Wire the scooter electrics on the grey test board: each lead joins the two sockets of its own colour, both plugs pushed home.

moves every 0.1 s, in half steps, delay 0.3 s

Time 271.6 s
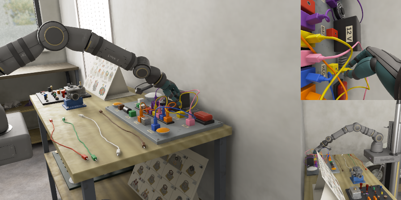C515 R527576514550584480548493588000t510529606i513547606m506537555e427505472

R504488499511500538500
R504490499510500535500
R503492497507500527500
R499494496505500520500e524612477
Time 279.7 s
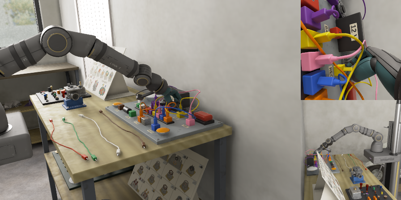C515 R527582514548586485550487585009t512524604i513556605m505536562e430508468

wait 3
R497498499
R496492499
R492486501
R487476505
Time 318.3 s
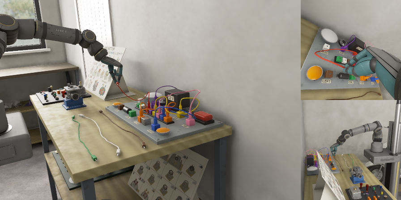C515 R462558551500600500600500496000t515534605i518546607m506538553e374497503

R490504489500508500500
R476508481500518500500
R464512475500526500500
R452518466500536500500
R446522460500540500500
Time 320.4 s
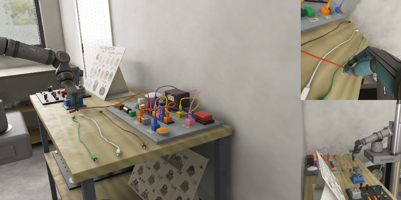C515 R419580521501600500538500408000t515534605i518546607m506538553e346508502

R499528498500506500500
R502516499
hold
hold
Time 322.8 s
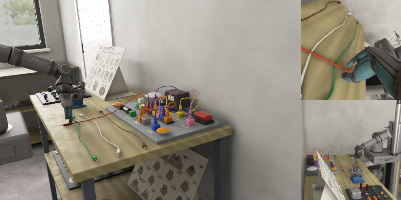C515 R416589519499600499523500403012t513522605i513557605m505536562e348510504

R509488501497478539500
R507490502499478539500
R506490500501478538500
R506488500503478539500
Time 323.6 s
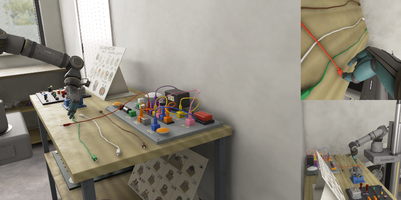C515 R416583519456590491545513412012t513522605i513557605m505536562e364504506

R506490500509478539500
R506490500511480538500
R506492500513480538500
R506492500515480537500
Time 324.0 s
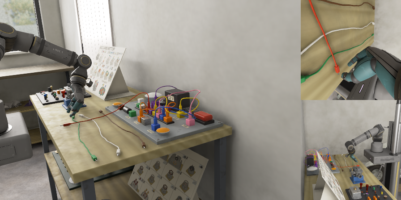C515 R417581519437576486552528419012t513522605i513557605m505536562e372503506

R506492500516480535500
R506490500516480535500
R506490500519480536500
R506492500521480535500
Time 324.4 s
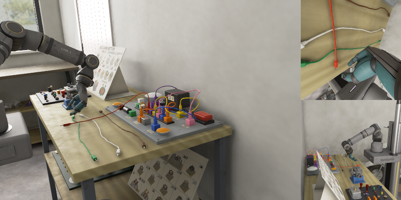C515 R417579519422560482553548430012t513522605i513557605m505536562e380502506

R506492500523482534500e532506495
R506492500522482533500
R506492500524482532500
R506492500526480531500
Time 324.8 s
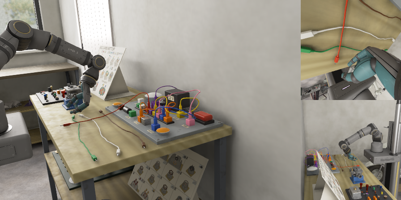C515 R418577519413543478548567443012t513522605i513557605m505536562e387503504

R507490502526482531500
R507490502528482531500
R507492502529482528500
R507492502531482527500
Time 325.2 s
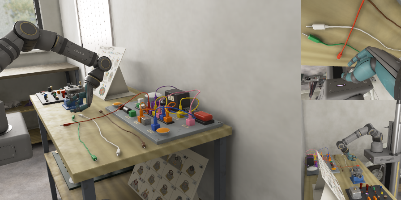C515 R419575519408528472538584461012t513522605i513557605m505536562e393504503

R509494501531482527500
R511494500531484527500
R511496502532484525500
R510498503533484522500
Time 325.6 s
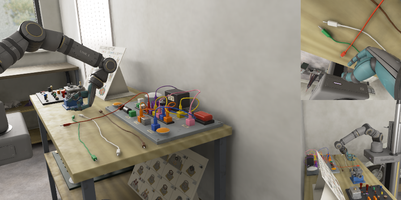C515 R420573520408517465524595481012t513522605i513557605m505536562e399504501

R510502503535484522500
R509504501535484522500
R509506501537484521500
R507508502536484519500
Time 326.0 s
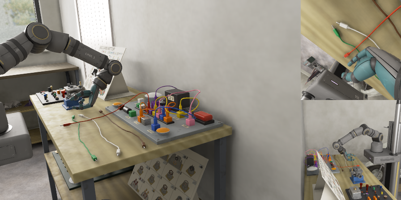C515 R422572520410510457509599504012t513522605i513557605m505536562e404506499

R507508502538486518500e516512492
R506508500538486517500
R504508501539486516500
R502508499539486516500
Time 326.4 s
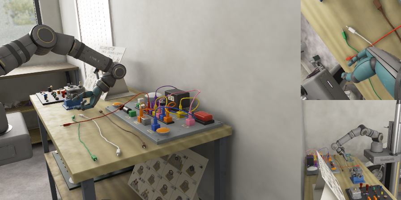C515 R423574521414509450494596527012t513522605i513557605m505536562e409509497

R502508499541486513500
R504508499540488511500
R502508499542488511500
R502508499542488511500
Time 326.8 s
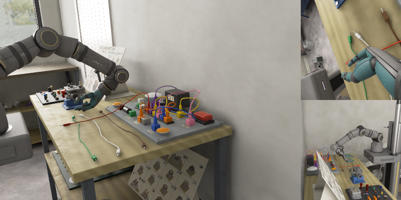C515 R424575521418513445480585549012t513522605i513557605m505536562e412510495

R502508499543488508500
R501508497542488506500
R499506498542488506500
R499508498542488505500
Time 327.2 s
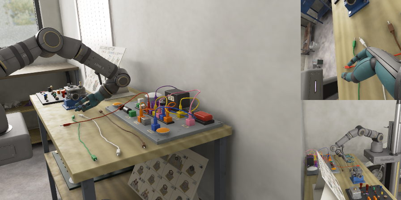C515 R424578521421523443470567568012t513522605i513557605m505536562e415510493

R501508497542490505500
R499508496543490502500e506494492
R499506496543490502500
R499506496544490499500
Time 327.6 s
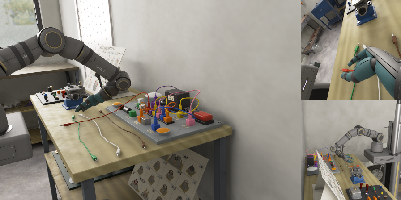C515 R424580521424535445462544581012t513522605i513557605m505536562e417510490

R499506496544492499500
R499508496542492498500
R498510494535492498500
R499512496527494497500
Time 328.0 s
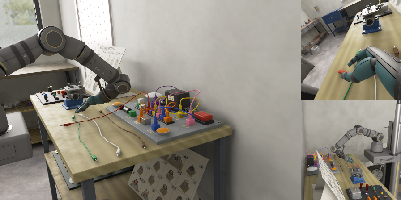C515 R424582521427549452456519588012t513522605i513557605m505536562e419508488

R497512497
R497510497
hold
hold
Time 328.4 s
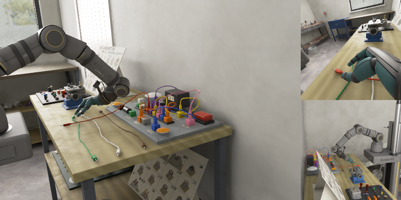C515 R424584520430560461452501588012t513522605i513557605m505536562e420508486

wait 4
R500498500
hold
hold
R490504497501502502500
R478510493498506507500
R464518487496510512500
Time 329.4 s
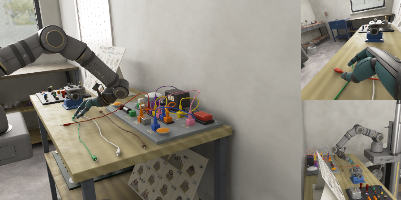C515 R423585520430560461452501588012t513522605i513557605m505536562e420508486

R455526486495512515500
R460532489494512513500
R474532492495510510500
R490522495
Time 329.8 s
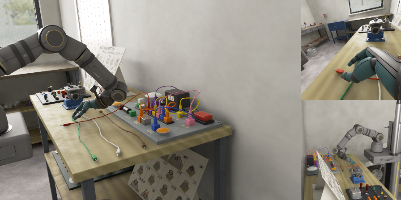C515 R419587519425556463456500590012t513522605i513557605m505536562e420508485

R497512497
hold
hold
Rt499503500i500497500
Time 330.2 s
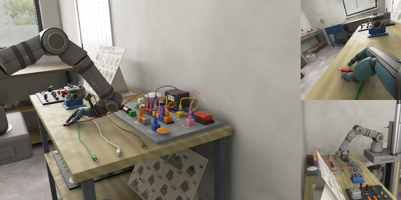C515 R414592518420550466461500592012t513522605i513557605m505536562e421510486

Rt499505500i500495500
hold
Rt499505500i500494500
Rt499505500i500494500
Rt499505500i500494500
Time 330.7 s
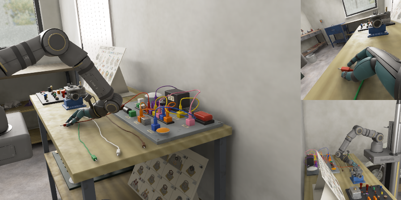C515 R414593518420550466461500592007t514525605i513554606m505536562e421510486

R501502497500500500500t498505500i500493500
Ri500494499
Rt499506498i501493497
Rt500511496i502488495m501500498
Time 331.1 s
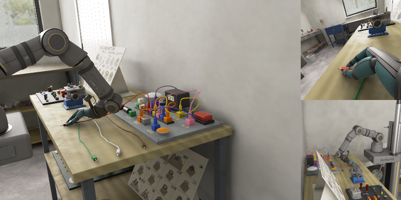C515 R414593518420550466461500592001t514529605i514549607m505536562e421510486

Rt500515494i502485493m501500497
Ri502486494
Rt500515494i503485494m500500497
Rm500500497
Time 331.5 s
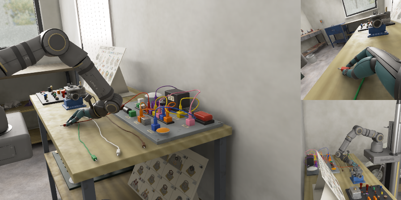C515 R414593518420550466461500592000t514530605i514548606m505536560e421510486

R502500499
Rt499514495m500500497
R500498500
R500492500t500512496i499486495m500500497
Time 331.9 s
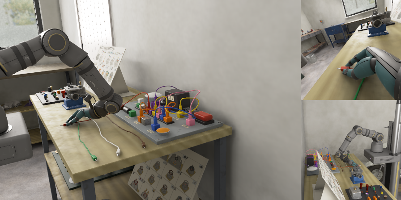C515 R414593517420550466461500592000t515531604i517548606m506536557e421510486

R503482501t501514495i499485494
R505464502501500496500t502511496i499487495m500501498
R508446506502502489500t502507498i499491497e475448494
R514426510506504475500i499492497m500501500e459420487
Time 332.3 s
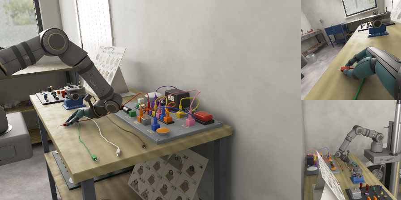C515 R414591518420550466461500592000t513531604i516548606m506536554e421509485

R520412514509506465500t502508498i500491497e448406478
R527406518509508459500t502510497i501490496e443406469
R533408520511508458500t502512496i502488496e441418465
R541410522511506458500t502513496i502487496
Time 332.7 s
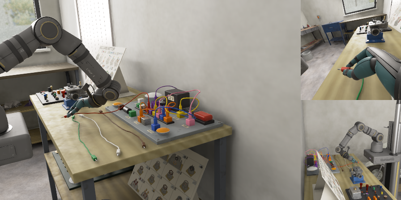C515 R416579520428562470463502593000t514530605i513548606m506537553e415496483

R548412522509506459500m500500499
R555416523508508457500t501508498i502491497
R561420523508508457500t500507498i501492497m499500500
R570424524510506456500m500500501
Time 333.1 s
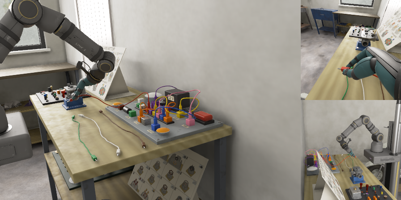C515 R424563524446581478469505595000t515530605i513548606m506538553e404482476

R576428524511506458500m500500502
R584434524511508458500
R591440525511508458500
R602446524510508456500t500508497i501491497
